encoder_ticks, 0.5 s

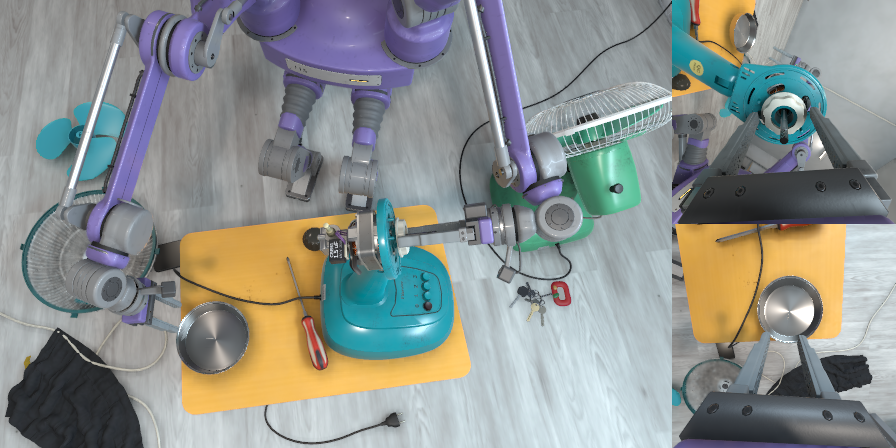R joints 6 60 99 16 82 68, 634 -188 493, -6 25 -97, 97 23 0, 40. L joints 32 28 123 77 105 -166, 453 239 726, 23 -93 -28, 56 -11 82, 76. Torso joints 63. Camera 810 194 1548, -39 -9 -92, -22 97 0
2113,2727,3178,2226,2979,2821,40,2417,2372,3446,2925,3244,164,76,63

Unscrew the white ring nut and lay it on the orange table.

2113,2727,3179,2226,2979,2821,40,2417,2372,3445,2924,3245,167,53,63
